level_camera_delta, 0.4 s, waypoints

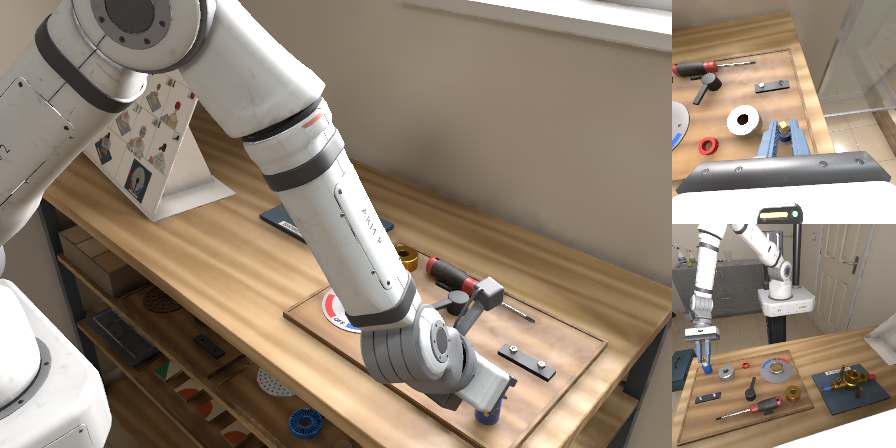R 185 562 548, 55 70 46, 65 -1 -76, 17. Base. Camera 639, 0 52 85, 100 1 0

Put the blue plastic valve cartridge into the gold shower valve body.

R479450548498499503483 B500500500
